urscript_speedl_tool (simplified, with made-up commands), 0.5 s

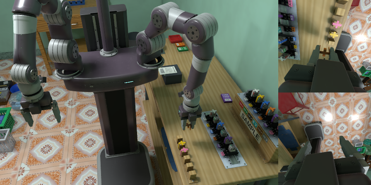R -387 661 625, 0 100 0, -99 0 -16, 94. L 203 861 754, 0 100 0, -99 0 -16, 33. Base. Camera 985, -2 65 76, 100 3 0

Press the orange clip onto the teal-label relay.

right: speedl(in_tool([0.000, -0.002, 0.000, 0.00, 0.00, 0.00]), a=5)
right: rq_move(0)
left: speedl(in_tool([0.028, -0.241, -0.020, 0.00, 0.00, 0.00]), a=5)
left: rq_move(194)
set_base([0.000, 0.000, 0.000])
